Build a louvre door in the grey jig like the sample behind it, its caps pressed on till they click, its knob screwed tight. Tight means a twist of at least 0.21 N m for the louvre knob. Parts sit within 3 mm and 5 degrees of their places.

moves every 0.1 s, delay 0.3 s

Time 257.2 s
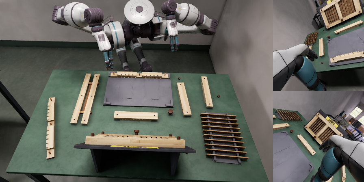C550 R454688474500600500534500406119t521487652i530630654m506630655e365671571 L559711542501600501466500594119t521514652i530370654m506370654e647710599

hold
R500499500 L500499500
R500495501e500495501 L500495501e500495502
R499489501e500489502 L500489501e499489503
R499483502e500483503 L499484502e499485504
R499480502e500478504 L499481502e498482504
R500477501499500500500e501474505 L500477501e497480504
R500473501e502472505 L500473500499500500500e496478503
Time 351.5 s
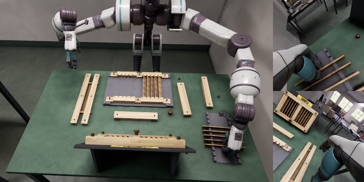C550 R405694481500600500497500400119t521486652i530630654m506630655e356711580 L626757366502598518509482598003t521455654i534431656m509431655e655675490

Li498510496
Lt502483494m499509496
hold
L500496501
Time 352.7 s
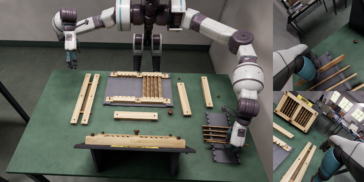C550 R406694481500600500497500400119t521486652i530630654m506630655e356711580 L624745367502598520511480597000t521452653i534431655m508431655e656671491

L448498541506513499500
L447499541507514498500e500493501
L447499542507515498500e496491497
L446499542507516498500e493492494
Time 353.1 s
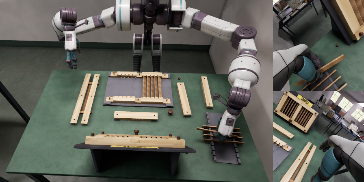C550 R405694481500600500497500400119t521486652i530630654m506630655e357711580 L609737380507597523526476594000t521452653i534432655m508431655e659665494

L446498542507517497500e489492492
L446499542507517497500e487493490
L446499542507517496500e484495487
L446499542507518496500e480494485
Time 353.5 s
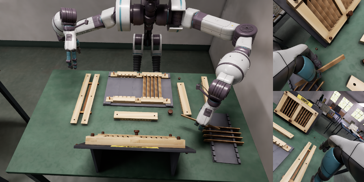C550 R405694481500600500497500400119t521486652i530630654m506630655e356711580 L588736396516594529543467584000t521452653i534432655m508431655e658662494

L445499543506519495500e477493483
L446500543506519495500e473494481
L445499543506518495500e468492479
L445501544506518494500e464492478
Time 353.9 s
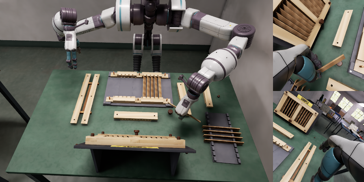C550 R406694481500600500497500400119t521486652i530630654m506630655e356711580 L567736413529590531560457568000t521452653i534432655m508431655e653659489

L445499543505518494500e461492478
L446499544504518494500e460493479
L447499544504518494500e454491479
L447499544503517494500
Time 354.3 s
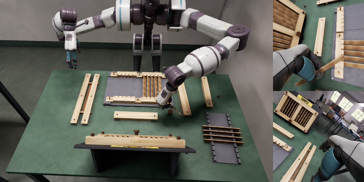C550 R406694481500600500497500400119t521486652i530630654m506630655e356711580 L546735430544585528571448547000t521452653i534432655m508431655e641656481

L447500544503516494500
L446498544502516494500e445492483
L447500544502515494500t501484494i498511496e442492485
L447499545501514495500e439492488
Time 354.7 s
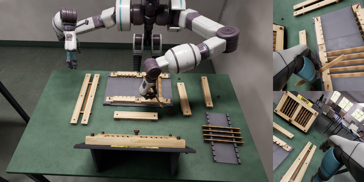C550 R405694481500600500496500400119t521486652i530630654m506630655e356711580 L525735447557580519575440527000t521452653i534432655m508431655e623652472

L448499545501513495500e439494491
L450501544501512496500e437496494
L452505542501510496500
L463513534500508497500
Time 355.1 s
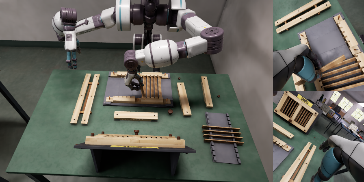C550 R405694481500600500496500400119t521486652i530630654m506630655e356711580 L503734464567574507574433509000t521452653i534432655m508431655e600649466

L479523523500506498500
L495528510
L504528503e499515497
L506521500e503510498
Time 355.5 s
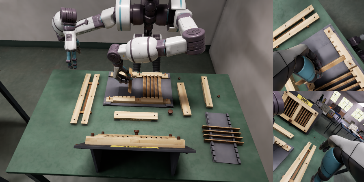C550 R405694481500600500497500400119t521486652i530630654m506630655e356711580 L486737479571570498570429499000t521452653i534432655m508431655e576649463

L503510500e503504499
Le501501500
L499499500500501500500
hold
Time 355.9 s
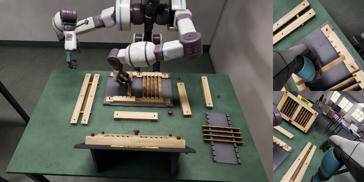C550 R406694481500600500497500400119t521486652i530630654m506630655e357711580 L487747480571570497570429498000t521452653i534432655m508431655e572654462

hold
L501503500497500502500
L501505500494500503500
L501506500494500502500
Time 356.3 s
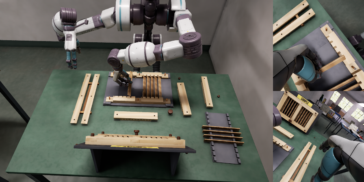C550 R405694481500600500497500400119t521486652i530630654m506630655e356711580 L487747480571570496570429498000t521452653i534432655m508431655e572655462

L501505500
L500504500
L500503499499500501500
L500503500
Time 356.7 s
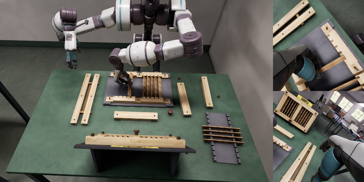C550 R406694481500600500497500400119t521486652i530630654m506630655e356711580 L487749480570571492572430502000t521452653i534432655m508431655e573654462

L502503502498501500500
L502502503
L502501504500501500500
L501501502502501500500
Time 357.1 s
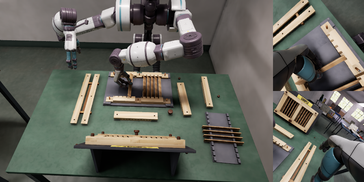C550 R405694481500600500497500400119t521486652i530630654m506630655e356711580 L487750480569572491572431503000t521452653i534433654m508431655e573654462

L501501500503500500500
L500502500
L500502500502500500500
L501503499502500500500
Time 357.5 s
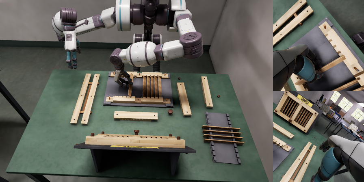C550 R405694481500600500497500400119t521486652i530630654m506630655e356711580 L488751481569572490572431501000t521452653i534433654m508431655e573655462

L502503499
L504504499501499500500
L505504498501499500500
hold
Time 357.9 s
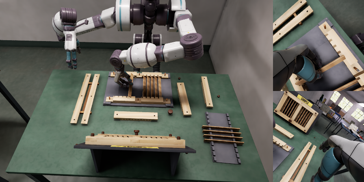C550 R405694481500600500497500400119t521486652i530630654m506630655e356711580 L488752481569572493572431500000t521453653i534433655m508432655e574656462

hold
hold
Lt502487496i498508497m500507497
Lt501496499i499503499m500502499
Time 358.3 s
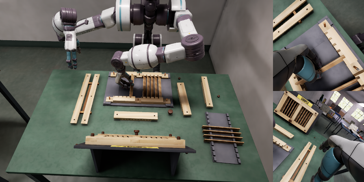C550 R405694481500600500497500400119t521486652i530630654m506630655e356711580 L489753480569572494572431500000t521453653i534433655m508432655e576658462

Lt500501500i500499500m500499500
hold
Lt500501500i500499500m500499500
Li500499500m500499500
Lt500502500i500498500m500498500
hold
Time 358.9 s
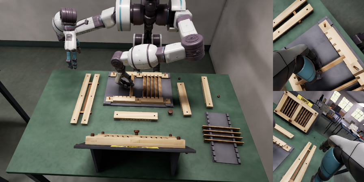C550 R405694481500600500497500400119t521486652i530630654m506630655e356711580 L489753480569572494572431500004t521455653i534431655m508430655e576658462

hold
Li500498500
L499499500
L493492501t501500500
L486484501500499500500e489490502
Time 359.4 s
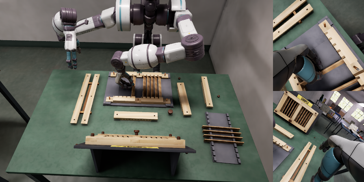C550 R405694481500600500497500400119t521486652i530630654m506630655e356711580 L489753480569572494572431500008t521456653i534429655m508428655e576658462

Re500500501 L484474501500498500500e488484503
L490469498500497501500e498483503
L511471485500494502500e523486502
L534477469500491503500e549489502
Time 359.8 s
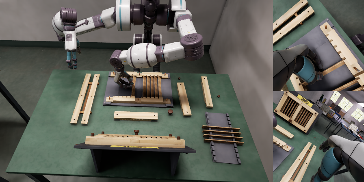C550 R406694481500600500497500400119t521486652i530630654m506630655e356711580 L487750480569572495572431500009t521456653i534427655m508428655e574656462

L551489459501488504500e566498503
L555495456500487505500e568502506
L555499456500486505500e569503510
L554499457499485506500e565505513
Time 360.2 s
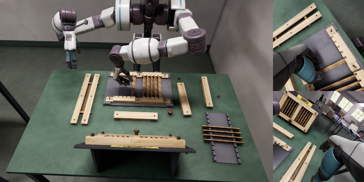C550 R405694481500600500497500400119t521486652i530630654m506630655e356711580 L489739475568574500573432506009t521456653i534427655m508428655e581650463

L555499456499484506500e565505517
L556499456498483506500e560506519
L557501457498483506500e557509521
L555497456497482506500e552504523
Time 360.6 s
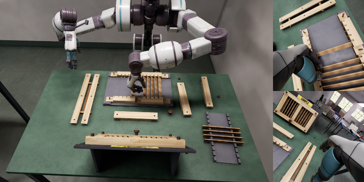C550 R405694481500600500497500400119t521486652i530630654m506630655e356711580 L512738458560579512576438520009t521456653i534427655m508428655e609652467

L556500458497482506500e549508524
L556499458496481506500e546509525
L556498457496481506500e542509525
L556499457496481506500e535507523
